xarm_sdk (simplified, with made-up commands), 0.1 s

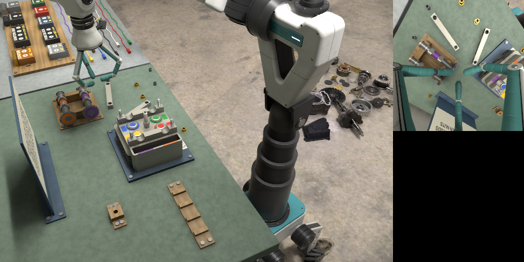R 484 -353 123, 0 1 -100, -5 100 1, 26, tips 0 -20 168, 17 9 167, -17 10 168. Camera 760 571 777, -42 -60 -68, -82 57 0
arm.set_servo_cartesian([484.5, -352.8, 122.9, 179.4, -0.1, -177.2])
arm.set_gripper_position(126)
arm.move_thumb(0.0, -19.6, 167.9)
arm.move_index(16.7, 9.5, 167.3)
arm.move_middle(-16.7, 9.7, 167.5)

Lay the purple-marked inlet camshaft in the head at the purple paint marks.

arm.set_servo_cartesian([505.5, -408.2, 102.4, 179.7, 0.2, -187.2])
arm.set_gripper_position(125)
arm.move_thumb(0.0, -19.7, 168.0)
arm.move_index(16.5, 9.0, 167.2)
arm.move_middle(-16.4, 9.4, 167.4)
